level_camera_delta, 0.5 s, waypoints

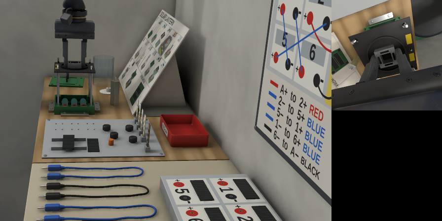R -245 340 1418, 0 100 -1, -98 0 -19, 38. Base. Camera 1283, 2 31 95, 100 -7 0

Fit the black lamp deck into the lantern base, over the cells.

R500587500500500500463 B500500499
